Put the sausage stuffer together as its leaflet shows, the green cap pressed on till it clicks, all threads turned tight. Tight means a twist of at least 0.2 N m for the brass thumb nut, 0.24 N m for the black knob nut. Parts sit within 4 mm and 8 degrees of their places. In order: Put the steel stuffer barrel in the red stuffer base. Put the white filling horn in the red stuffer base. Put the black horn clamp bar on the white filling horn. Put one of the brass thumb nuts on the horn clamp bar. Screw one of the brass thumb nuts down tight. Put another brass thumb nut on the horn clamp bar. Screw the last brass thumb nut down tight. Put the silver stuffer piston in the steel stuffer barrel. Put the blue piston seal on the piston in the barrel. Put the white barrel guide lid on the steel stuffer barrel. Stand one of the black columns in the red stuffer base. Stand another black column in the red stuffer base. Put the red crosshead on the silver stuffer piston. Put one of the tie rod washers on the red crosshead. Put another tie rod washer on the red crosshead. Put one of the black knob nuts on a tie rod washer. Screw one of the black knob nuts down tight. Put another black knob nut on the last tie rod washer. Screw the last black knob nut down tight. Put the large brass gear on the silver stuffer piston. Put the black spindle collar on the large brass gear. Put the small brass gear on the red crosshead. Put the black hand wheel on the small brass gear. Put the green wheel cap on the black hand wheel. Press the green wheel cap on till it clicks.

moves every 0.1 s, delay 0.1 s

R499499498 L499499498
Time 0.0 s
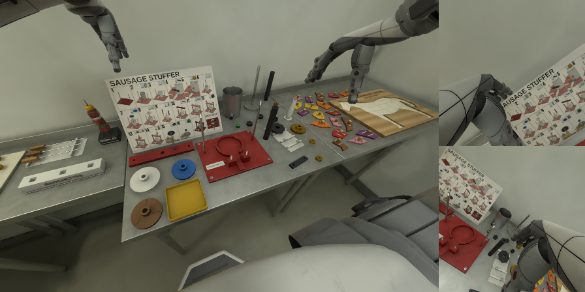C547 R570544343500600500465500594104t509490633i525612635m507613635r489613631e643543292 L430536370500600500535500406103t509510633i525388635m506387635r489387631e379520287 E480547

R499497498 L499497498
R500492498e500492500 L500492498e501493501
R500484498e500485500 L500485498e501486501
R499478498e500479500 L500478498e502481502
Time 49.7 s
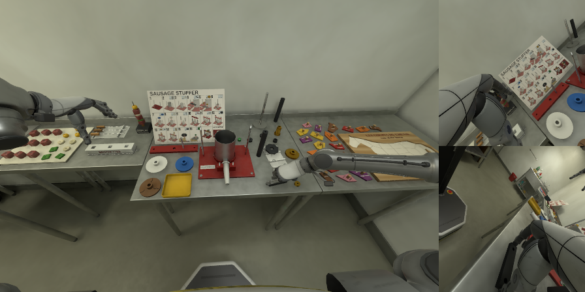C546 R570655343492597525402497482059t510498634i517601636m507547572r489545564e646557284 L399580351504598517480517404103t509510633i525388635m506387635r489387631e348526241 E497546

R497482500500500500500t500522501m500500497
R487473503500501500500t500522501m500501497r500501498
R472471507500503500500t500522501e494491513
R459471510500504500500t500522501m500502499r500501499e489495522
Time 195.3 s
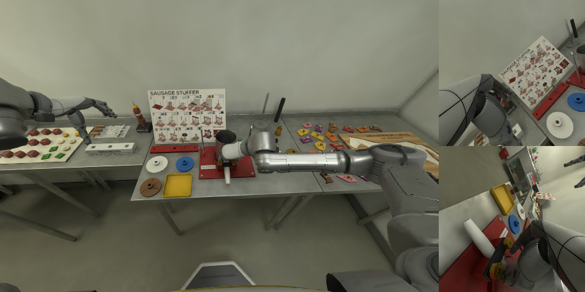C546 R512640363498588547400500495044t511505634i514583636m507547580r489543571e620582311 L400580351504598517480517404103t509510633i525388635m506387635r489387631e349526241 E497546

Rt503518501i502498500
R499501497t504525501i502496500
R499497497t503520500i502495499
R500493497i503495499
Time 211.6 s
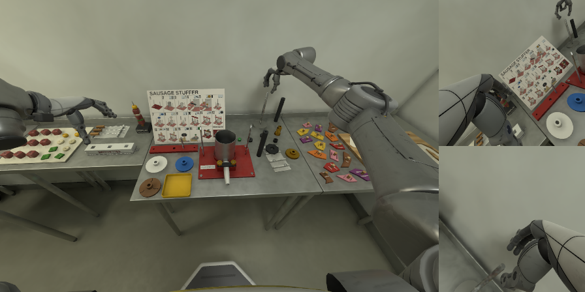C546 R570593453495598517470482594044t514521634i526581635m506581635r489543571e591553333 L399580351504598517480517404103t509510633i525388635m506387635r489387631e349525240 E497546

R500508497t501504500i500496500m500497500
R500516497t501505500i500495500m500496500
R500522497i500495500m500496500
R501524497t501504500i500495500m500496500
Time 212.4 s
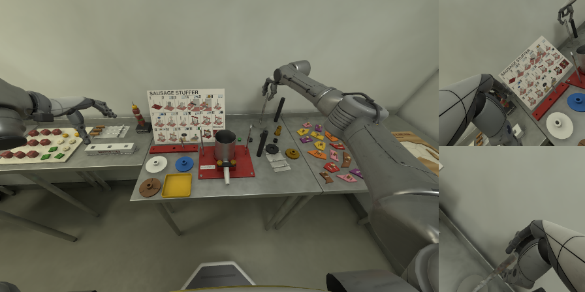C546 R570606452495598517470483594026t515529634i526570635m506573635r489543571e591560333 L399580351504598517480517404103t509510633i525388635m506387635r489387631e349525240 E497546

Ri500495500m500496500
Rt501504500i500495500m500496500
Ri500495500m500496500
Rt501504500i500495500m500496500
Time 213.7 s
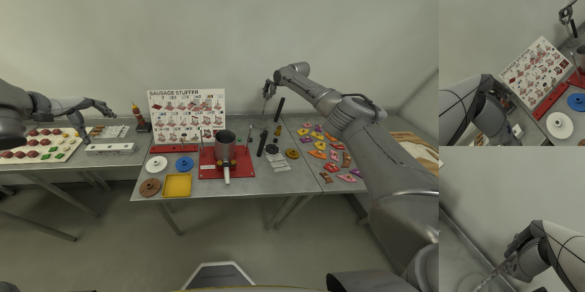C546 R570606453495598517470483594005t517540634i526562635m506560634r489544569e591560333 L399580351504598517480517404103t509510633i525388635m506387635r489387631e349525240 E497546

R500492497t501513496i498493498r500500497e497493502
R498485496t501513495m500495498r500500497
R494479490t501514495i498490497m500494498r500500497
R489476484t501516494i498489496m500493497r500501497
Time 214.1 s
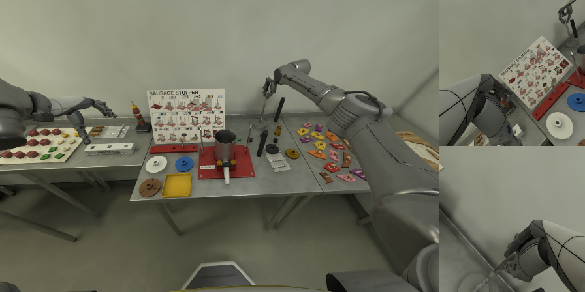C546 R569602451495598517470483594004t517541633i526563636m507560634r489544565e594557331 L399580351504598517480517404103t509510633i525388635m506387635r489387631e349525239 E497546

R487469481t501516494r500501497
R485464479t501517494i497488496m499492497r500501497
R481461475t501517494
R476460471t501517494r500501498
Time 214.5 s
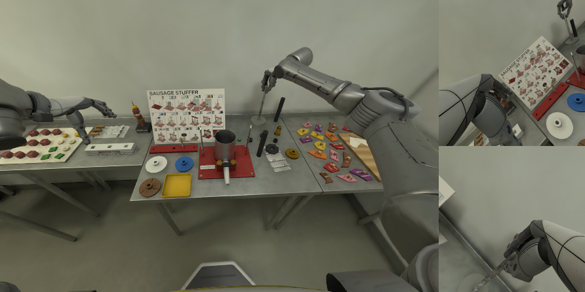C546 R562589443495598517470482594003t517541634i526562636m506559635r489545562e603553328 L399580351504598517480517404103t509510633i525388635m506387635r489387631e349525239 E497546

R473460468t501517493m500493496
R472460467t501517493r500502499e509483495
R471464465t501517493e508482495
R469470463t501517494m500494497
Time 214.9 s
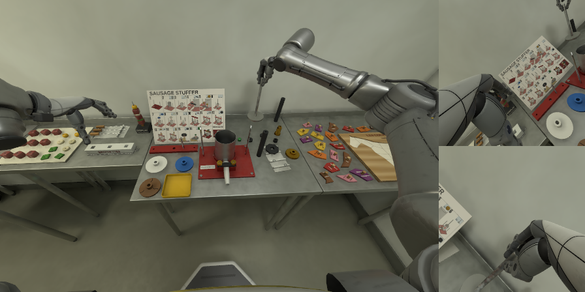C546 R550574430495598518470482594003t517541633i526561636m506559635r489547560e610546324 L399581351504598517480517404103t509510633i525388635m506387635r489387631e349525240 E497546

R468474462t500517494
R467477462t500517494
R466481461t500517494
R465486459t500517493
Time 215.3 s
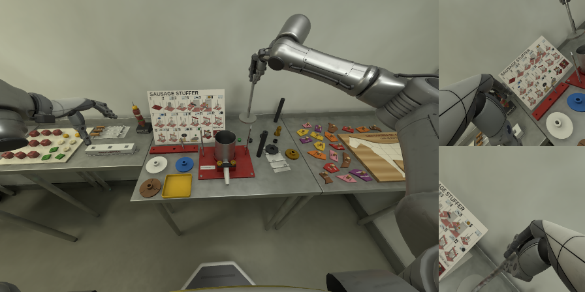C546 R536566414495598518470482594003t517541634i526562636m506559635r489547560e611543323 L399581351504598517480517404103t509510633i525388635m506387635r489387631e349525240 E497546

R464489457t500517493e494492503
R464490457t500517493
R465492459t500516494
R468494462t500516494
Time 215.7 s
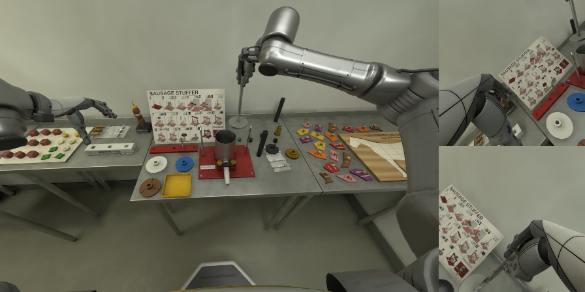C546 R521562397495598518470482594003t517541634i526562636m506559635r489547560e609540325 L399580351504598517480517404103t509510633i525388635m506387635r489387631e349525240 E497546

R473499468t500516494
R479502475t500516494
R484501480t500516494
R487499483499499500500t499516494i498488495
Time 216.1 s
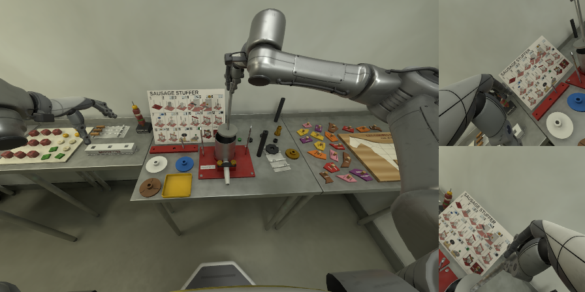C546 R510563385495598517470482594003t517541634i526562636m506559635r489547560e605540327 L399581351504598517480517404103t509510633i525388635m506387635r489387631e349525240 E497546

R492501488t499516494
R498504494t499516494
R501503498t499516494i497490496
R501500499t499516494
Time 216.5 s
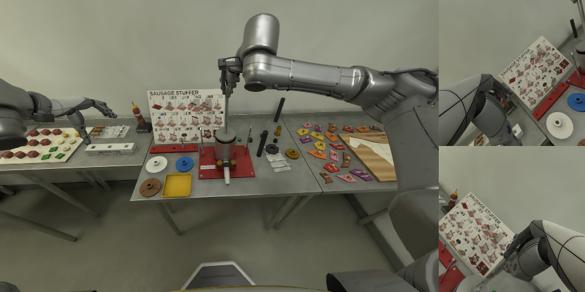C546 R508565383495599516469483594002t517541634i527560635m506559635r489547560e604541328 L399580351504598517480517404103t509510633i525388635m506387635r489387631e349525240 E497546

Rt499516494
Rt499516494
Rt499516494
Rt499516494
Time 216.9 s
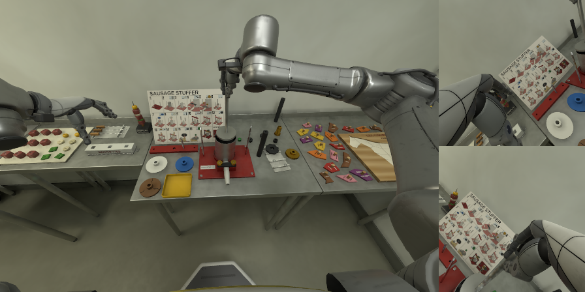C546 R508565383495599516469483594002t517541634i526561635m506559635r489547560e604541328 L399580351504598517480517404103t509510633i525388635m506387635r489387631e349525240 E497546

Rt499516494
R502497499t499516494i497489496
Rt499516494
Rt499516494
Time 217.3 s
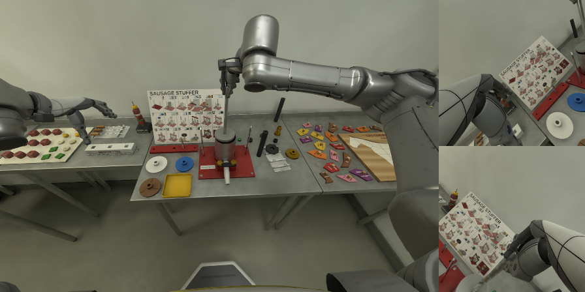C546 R508565383495599516469483594003t517541634i526561635m506559635r489547560e604541328 L399580351504598517480517404103t509510633i525388635m506387635r489387631e349525240 E497546

Rt499517494i497488495m500493497
Rt499517494
R502498499t499517494
R504499498t499517494
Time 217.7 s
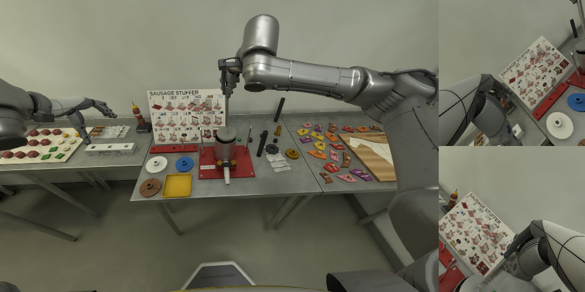C546 R509565383495599516469483594002t517541634i526561635m506559635r489547560e604541328 L399580351504598517480517404103t509510633i525388635m506387635r489387631e349525240 E497546

R505500498t499517493
R503501498t499517493
R502502499t498517493
R501502498t498517493
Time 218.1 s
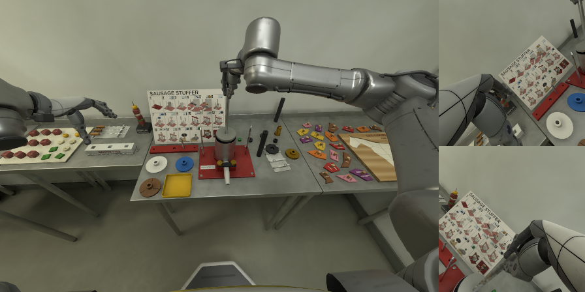C546 R509567383495599516469483594002t517541634i526561635m506559635r489547560e604542327 L399580351504598517480517404103t509510633i525388635m506387635r489387631e349525240 E497546

R501502498t498517494e500500500
R501502498t498517494
R502502498t498517494
R502504499t498517494
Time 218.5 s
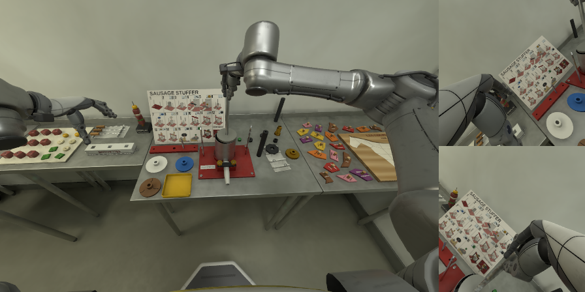C546 R509568383495598517469483594002t517541634i526561635m506558635r489547560e605542328 L399580351504598517480518404103t509510633i525388635m506387635r489387631e349525240 E497546

R502498499t498517494
Rt498517494
Rt498517494
Rt498517494
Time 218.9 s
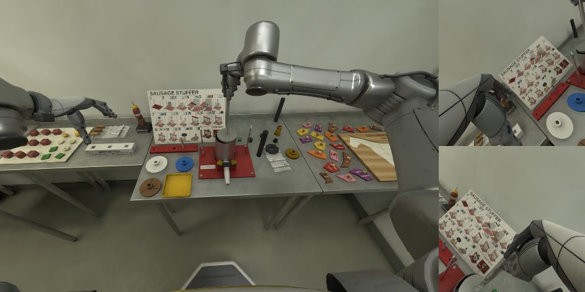C546 R509567383495599516469483594002t517541634i526561635m506558635r489547560e605542327 L399580351504598517480517404103t509510633i525388635m506387635r489387631e349525240 E497546

Rt498517494
Rt498517494
Rt497517493
R501497499t497517493
R502494499t497517493
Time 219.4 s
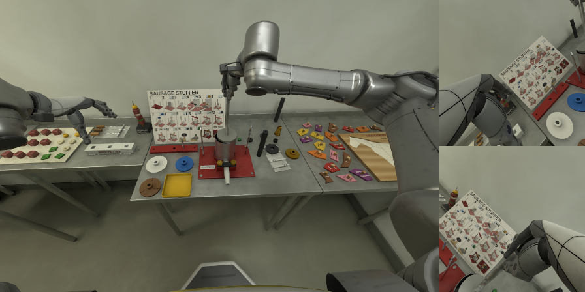C546 R509567383495599516469483594002t517541634i526561635m506558635r489547560e605542327 L399580351504598517480517404103t509510633i525388635m506387635r489387631e349525240 E497546

Rt497517494
R501495498t497517494
Rt497517494
Rt497517493
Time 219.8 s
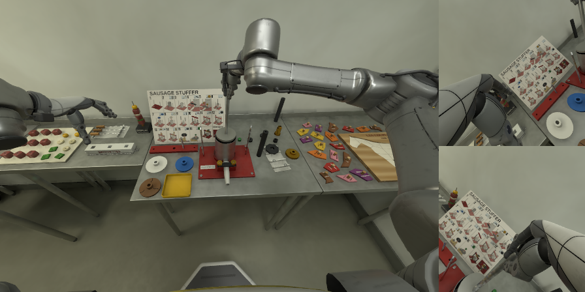C546 R509566383495599516469483594002t517541634i526561635m506558635r489547560e605542327 L399580351504598517480517404103t509510633i525388635m506387635r489387631e349525240 E497546

Rt497517493
R501497498t497517493i497488495
R501497497t497517494
Rt497517494
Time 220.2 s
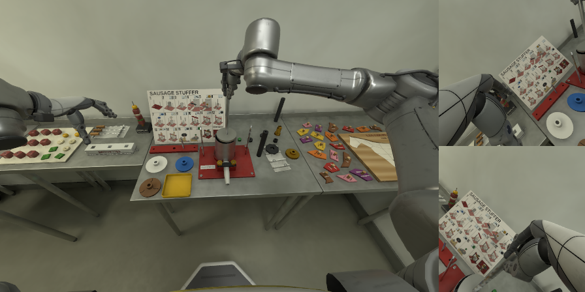C546 R509566383495599516469483594002t517541634i526561635m506558635r489547560e605541327 L399580351504598517480517404103t509510633i525388635m506387635r489387631e349525240 E497546

Rt497517494
R501497498t497517494
R501496497t497517494
Rt496517494
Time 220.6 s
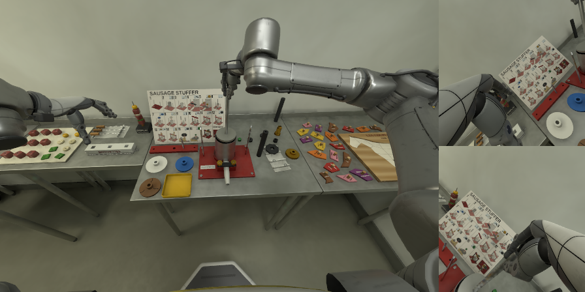C546 R509566382495599516469483594003t517541634i526561635m506558635r489547560e605541327 L399580351504598517480517404103t509510633i525388635m506387635r489387631e349525240 E497546

R501497497t496517494
Rt496517493
Rt496517493
Rt496517493
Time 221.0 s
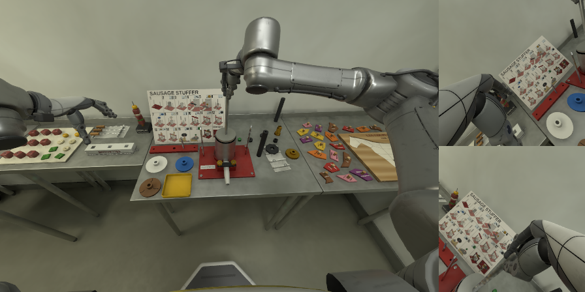C546 R509566382495599516469483594002t517541634i526561635m506558635r489547560e605541327 L399580351504598517480517404103t509510633i525388635m506387635r489387631e349525240 E497546

Rt496517494
R501498498t496517494
Rt496517494
Rt496517494
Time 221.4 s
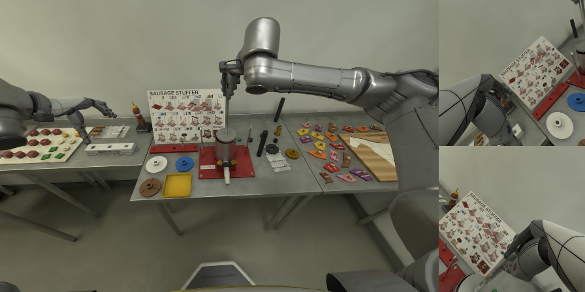C546 R509566382495599516469483594003t517541634i526561635m506558635r489547560e604541327 L399580351504598517480517404103t509510633i525388635m506387635r489387631e349525240 E497546

R500498498t496517494
Rt496517494
Rt496517494
Rt495517494
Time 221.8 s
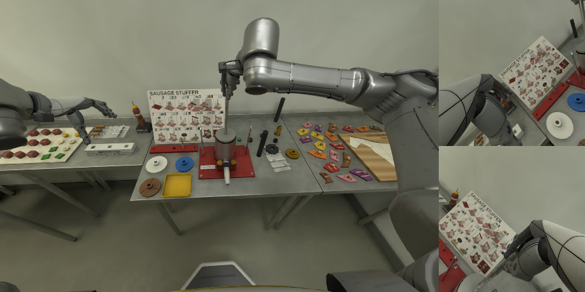C546 R509566382495599516469483594003t517541634i526561635m506558635r489547560e604541327 L399580351504598517480517404103t509510633i525388635m506387635r489387631e349525240 E497546

Rt495517494
Rt495517494
Rt495517493
R501499499t495517493
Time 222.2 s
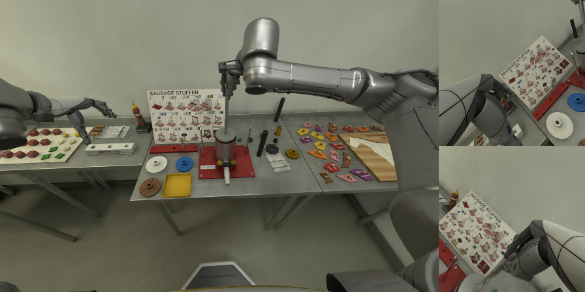C546 R509566382495599516469483594003t517541634i526561635m506558635r489547560e604541328 L399580351504598517480517404103t509510633i525388635m506387635r489387631e349525240 E497546

R501501499t495517494
R501502499t495517494
R501501498t495517494
R502501498t495517494
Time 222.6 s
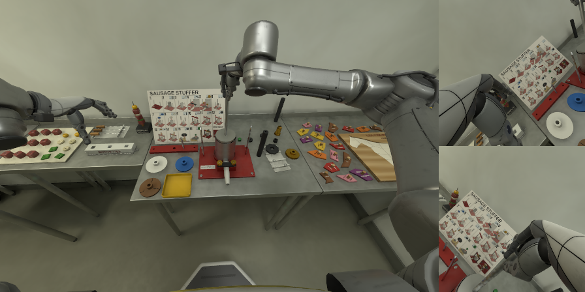C546 R509568382495599516469483594003t517541634i526561635m506558635r489547560e604542328 L399580351504598517480517404103t509510633i525388635m506387635r489387631e349525240 E497546

R502502498t495517494
Rt495517494
Rt495517494
Rt495517493
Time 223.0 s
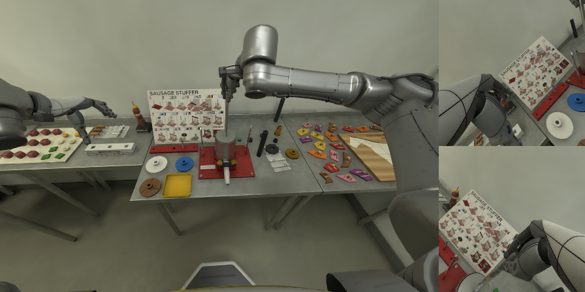C546 R509569382495599516469483594003t517541634i526561635m506558635r489547560e604543327 L399580351504598517480517404103t509510633i525388635m506387635r489387631e349525240 E497546

Rt494517493
R501498498t494517494
R501505498t494517494
R501514499t494517494
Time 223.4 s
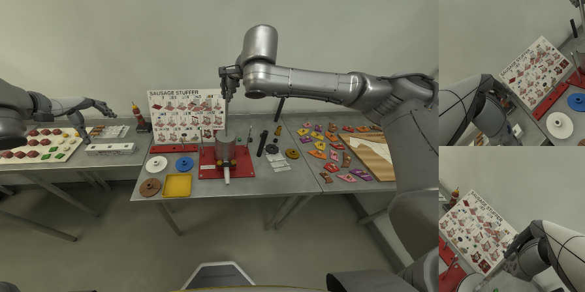C546 R509571382495599516469483594003t517541634i526560635m506558635r489547560e605544328 L399580351504598517480517404103t509510633i525388635m506387635r489387631e349525240 E497546

R501522499t494517494
R501526499t494517494
R501527499499500500500t494517493
R501527499t494517493e499517500
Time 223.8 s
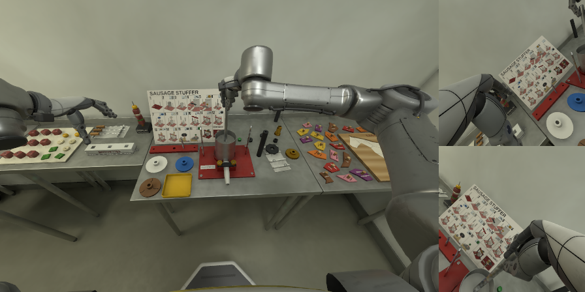C546 R508581382495599515469484594003t517541634i526561635m506558635r489547560e605551327 L399580351504598517480517404103t509510633i525388635m506387635r489387631e349525240 E497546

R502527499t494517493e500516499
R501528499t494517494e501518498
R501527499t494517494e500519498
R501526499500499500500t494517494e500518498
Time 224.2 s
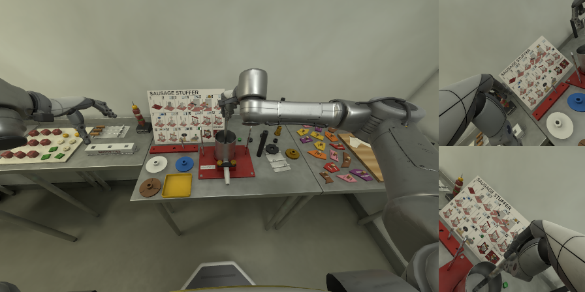C546 R508594383495599515469484594003t517541634i526560635m506558635r489547560e605559327 L399580351504598517480517404103t509510633i525388635m506387635r489387631e349525240 E497546

R501520499t494517494m501494497e500514498
R501514498t494517494e499510499
R501506498t494517493
Rt494517493m500495497
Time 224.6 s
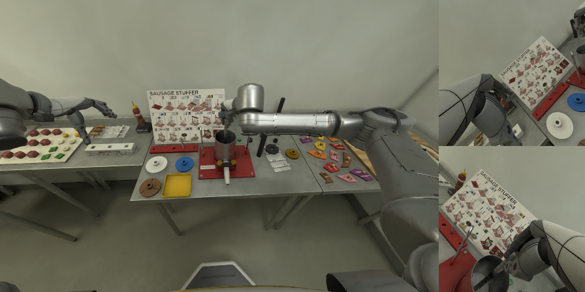C546 R508601383495599515468484594003t517541634i526561635m507559635r489547560e605563326 L399580351504598517480517404103t509510633i525388635m506387635r489387631e349525240 E497546

Rt494517493
Rt494517494
R501500499t495515495i497489496
Rt497507498i499495498m500498499
Rt500499500i500500499m500500501
Ri500501500m500501500
Rt500499500
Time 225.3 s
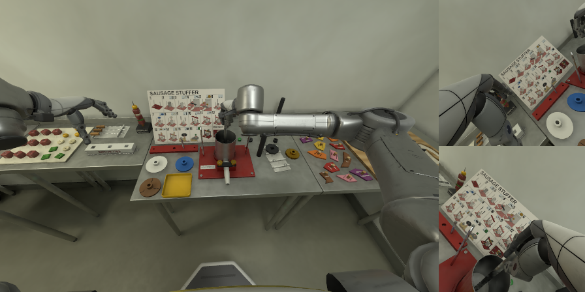C546 R508601383495599515468484594006t517539634i527563636m507560635r489547560e605563326 L399580351504598517480517404103t509510633i525388635m506387635r489387631e349525240 E497546

Rt500499500i499500500m500501500
Rt500498500i499500500m500502500
Rt499494500i499505499m500508500r500499502
Rt499491500i500509499m500513500r500498505
Rt499493500i500509499m500512500r500499506
R502499499i500504500m500505500r500499506
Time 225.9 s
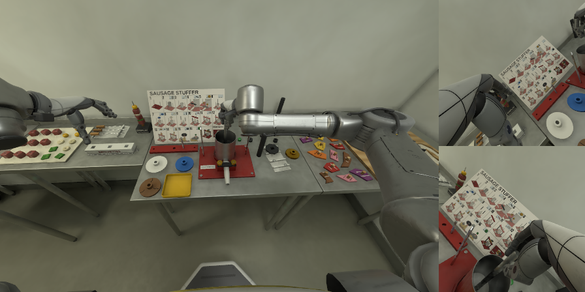C546 R508601383495599515468484594022t515532634i526570635m507571635r489545564e605563326 L399580351504598517480517404103t509510633i525388635m506387635r489387631e349525240 E497546

Rm500499500r500499505
Ri500499501r500498504
Rr500499503
hold
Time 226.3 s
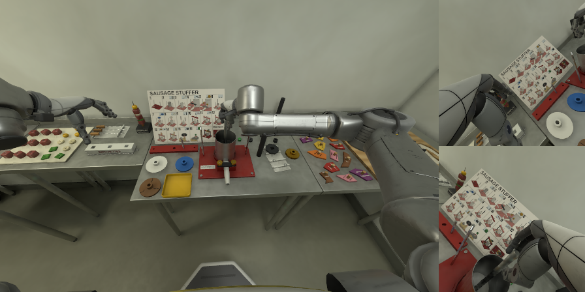C546 R508601383495599515468484594026t515530634i526572636m507572635r489544571e605563326 L399580351504598517480517404103t509510633i525388635m506387635r489387631e349525240 E497546

hold
hold
R501492499
R501484499
R501477499
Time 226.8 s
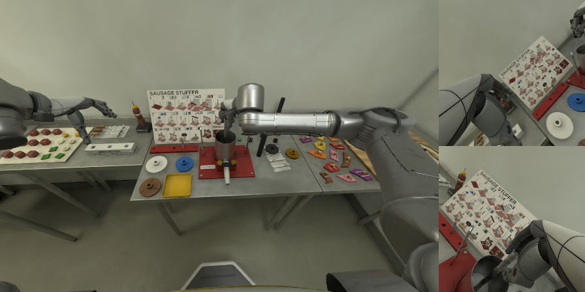C546 R508598383495599515468484594026t515530634i526572636m507572635r489544571e605562326 L399580351504598517480517404103t509510633i525388635m506387635r489387631e349525240 E497546

R501475499
R501481498
hold
hold
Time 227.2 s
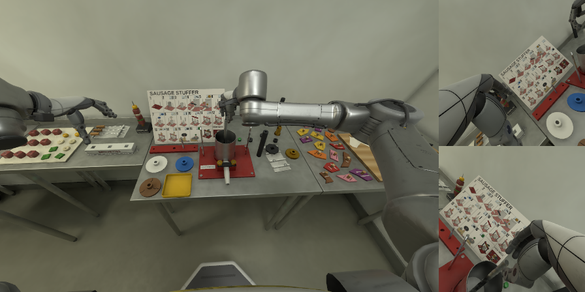C546 R508591383495599515468484594026t515530634i526572636m507572635r489544571e605557327 L399580351504598517480517404103t509510633i525388635m506387635r489387631e349525240 E497546

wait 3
R501499499
R501500500
hold
hold
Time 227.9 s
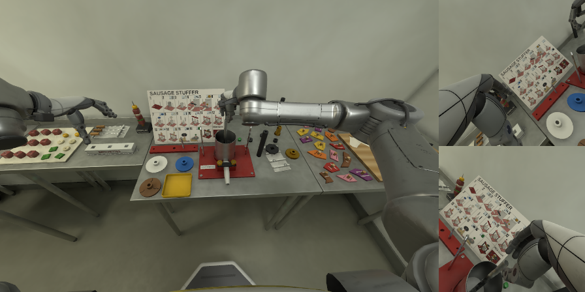C546 R508592383495599515468484594026t515530634i526572636m507572635r489544571e605558327 L399580351504598517480517404103t509510633i525388635m506387635r489387631e349525240 E497546

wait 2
Rt499494502i499508502m499494496
Rt497481502i497522502m499481481
Rt495469500i494531500m499479464
Rt495468497i495528497m500484456
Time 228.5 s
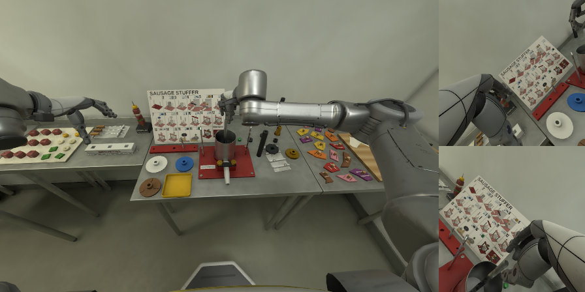C546 R508592383495599515468484594039t513517636i524588638m506557622r489544571e605558327 L399580351504598517480517404103t509510633i525388635m506387635r489387631e349525240 E497546

Ri494518496m501495468
Rm501499484
Rm501500494
Ri499501500
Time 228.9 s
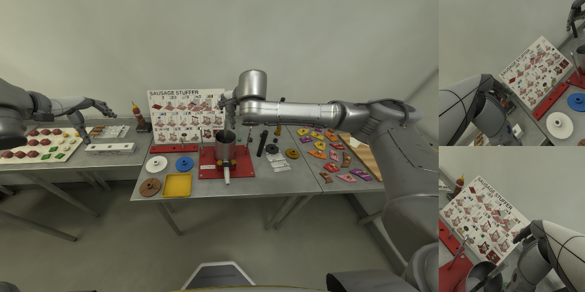C546 R508592383495599515468484594073t509491633i517611634m507547581r489544571e605558327 L399580351504598517480517404103t509510633i525388635m506387635r489387631e349525240 E497546

hold
R499496498t501505501i500492502
R496489497499500501500t501509501i499488501
R487489495498500503500t502511501i500487501
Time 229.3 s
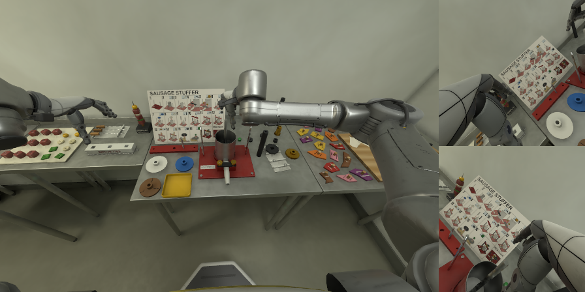C546 R507590383494599514468485594064t510495634i516604636m507547580r489544571e604557328 L399580351504598517480517404103t509510633i525388635m506387635r489387631e349525240 E497546

R472501492496500505500t502511500i500490500e479503510
R459513490494500506500t502510500i500490500e469512513
R455519489493500507500t502510500i500490500e466518512
R455520489494499508500t502510500i500491500e468522509
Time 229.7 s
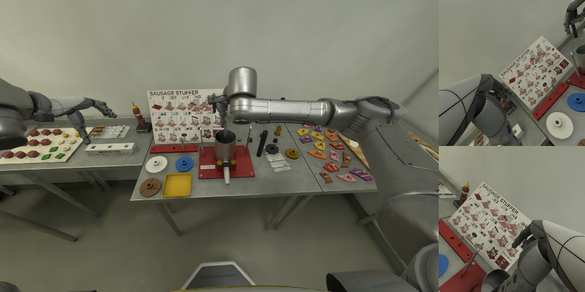C546 R491594379486599506470490595044t512509634i516590636m507547580r489544571e593561332 L399580351504598517480517404103t509510633i525388635m506387635r489387631e349525240 E497546

R456519488494499508500t501503500i500497500e469521507
R456519488494500508500t501503500i500498500e466521506
R455519488494500508500t501502500
R456521488494500508500
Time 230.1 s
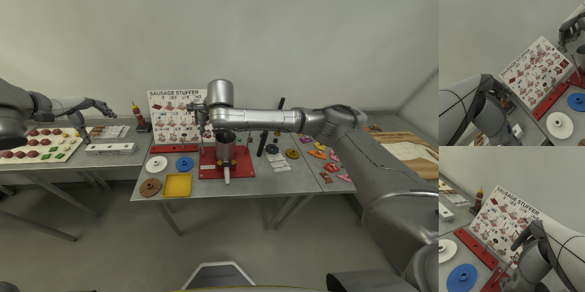C546 R471603374476597497470496595036t513514634i516586636m507547580r489544571e579569335 L399580351504598517480517404103t509510633i525388635m506387635r489387631e349525240 E497546

R458524489494500508500t500498500
R465530491495499506500t500503500i500494499m500500499r500500499
R480540494498500504500t500499500i500499500m499500500r500499500e484528493
R493548497i500499500e494530490
